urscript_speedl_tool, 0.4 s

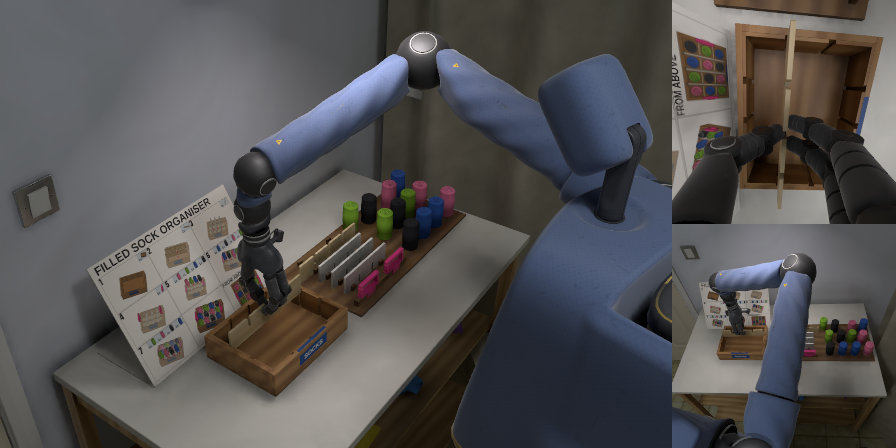R -162 1068 1258, 5 100 1, 81 -3 -58, 0, tips 0 -11 176, 15 12 177, -15 12 177. Base. Camera 1960, 0 56 83, 100 0 0

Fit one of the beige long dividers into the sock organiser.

speedl(in_tool([0.005, -0.003, 0.068, 0.01, -0.07, 0.00]), a=5)
rq_move(255)
set_thumb([0.000, 0.000, 0.000])
set_index([0.000, 0.000, 0.000])
set_middle([0.000, 0.000, 0.000])
set_base([0.000, 0.000, 0.000])
